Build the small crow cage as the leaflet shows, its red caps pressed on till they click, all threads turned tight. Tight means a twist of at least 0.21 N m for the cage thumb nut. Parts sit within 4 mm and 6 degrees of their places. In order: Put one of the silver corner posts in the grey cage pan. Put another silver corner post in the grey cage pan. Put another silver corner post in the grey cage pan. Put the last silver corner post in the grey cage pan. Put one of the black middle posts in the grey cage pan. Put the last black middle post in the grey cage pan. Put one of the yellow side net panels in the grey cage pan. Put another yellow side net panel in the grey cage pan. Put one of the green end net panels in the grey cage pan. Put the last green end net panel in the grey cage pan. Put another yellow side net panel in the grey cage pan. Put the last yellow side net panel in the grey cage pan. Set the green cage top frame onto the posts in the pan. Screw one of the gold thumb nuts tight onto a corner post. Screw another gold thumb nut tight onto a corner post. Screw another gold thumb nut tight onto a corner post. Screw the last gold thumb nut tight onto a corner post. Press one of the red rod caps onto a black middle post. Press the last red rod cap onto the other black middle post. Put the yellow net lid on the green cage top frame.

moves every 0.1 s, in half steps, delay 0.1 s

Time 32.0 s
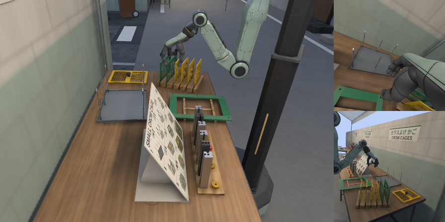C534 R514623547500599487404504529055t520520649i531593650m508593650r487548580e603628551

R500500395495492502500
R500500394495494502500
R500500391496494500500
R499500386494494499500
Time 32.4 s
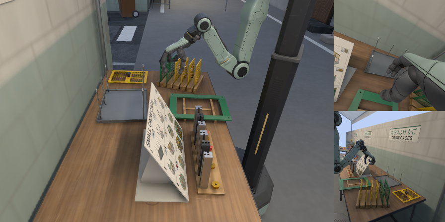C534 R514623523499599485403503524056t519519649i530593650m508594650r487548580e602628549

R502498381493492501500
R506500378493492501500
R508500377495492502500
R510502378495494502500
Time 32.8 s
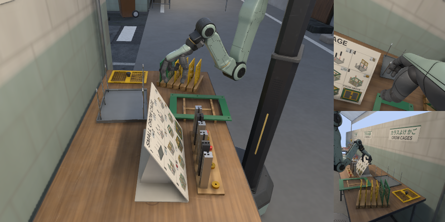C534 R515623497500598482402503519056t519519649i530593650m508594650r487548580e596627543

R515504378493494501500
R516506379494492499500
R518510380496492500500
R523512380495494502500
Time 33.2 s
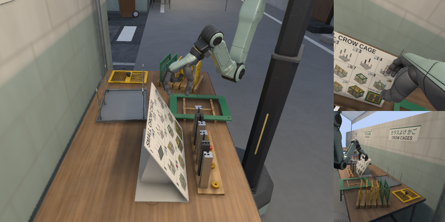C534 R518624470500598479401503514056t519519649i530593650m508594650r487548580e591625533

R527512380495494502500
R533512382495494502500
R536514384493494501500
R540514386495494502500
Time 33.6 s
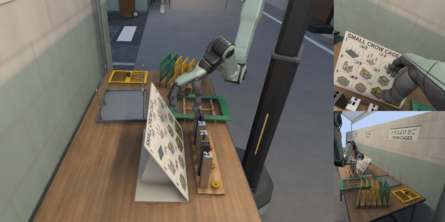C534 R525627443499597476400502509056t519519649i530593650m508594650r487548580e590622521

R540512386495492502500
R540512386495492502500
R541512389496494500500
R539514392496494500500
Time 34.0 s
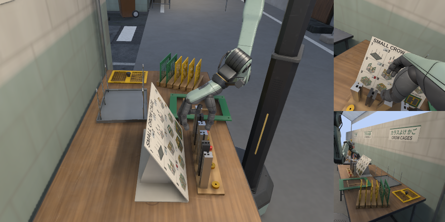C534 R535630417499596474400501504056t519519649i530593650m508594650r487548580e591617508

R534516407495496502500
R524520432495496502500
R514518458
R504516482
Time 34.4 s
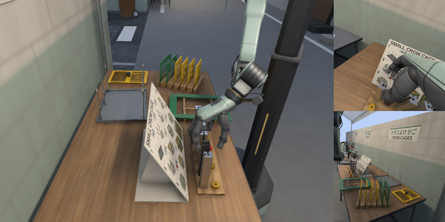C534 R542634399499596472400500501056t519519649i530593650m508594650r487548580e593611497

R497510496
hold
hold
hold
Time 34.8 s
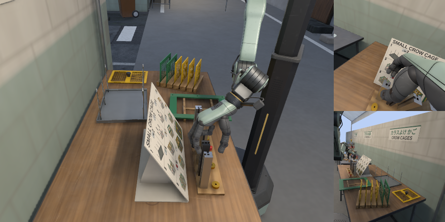C534 R542635398500596471400500501056t519519649i530593650m508594650r487548580e593611497

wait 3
R500500500
hold
hold
R500506500t500503500i500499500m500499500
R500514500t500507500i500496500m500495500
R501524503i500495500
